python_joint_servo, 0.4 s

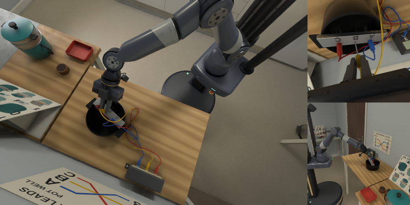R joints 30 50 60 44 47 -73, 699 -235 161, 66 21 -73, -31 95 0, 13. Torso joints 498. Base. Camera 696 -11 751, -27 -14 -95, -67 74 7
arm.servo_j([0.521, 0.880, 1.044, 0.775, 0.814, -1.268])
arm.gripper.move(0.013)
torso.move(0.498)
base.move(0.000, 0.000, 0.000)

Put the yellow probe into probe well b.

arm.servo_j([0.522, 0.908, 1.062, 0.802, 0.780, -1.312])
arm.gripper.move(0.000)
